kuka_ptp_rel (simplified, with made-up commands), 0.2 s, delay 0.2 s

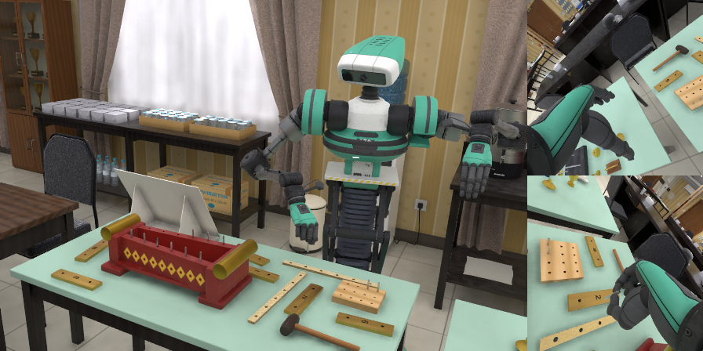R joints 15 44 -27 116 44 -60 4, 457 -156 175, 5 4 -100, 83 56 7, 0, tips 18 36 106, 19 53 107, 6 45 65, -10 42 57, -22 41 52. L joints 43 82 -22 123 80 -74 24, 437 300 414, -1 0 -100, -97 24 1, 96, tips 15 12 123, 21 -106 124, 4 -106 125, -13 -107 122, -28 -104 102. Torso joints 324. Base. Camera 1902 -36 867, -94 -18 -30, -20 98 4

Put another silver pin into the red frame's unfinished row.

R: PTP_REL {A1 -4.98, A2 6.85, A3 6.79, A4 -0.28, A5 7.97, A6 2.66, A7 -3.18}
R: GRIP(0.4)
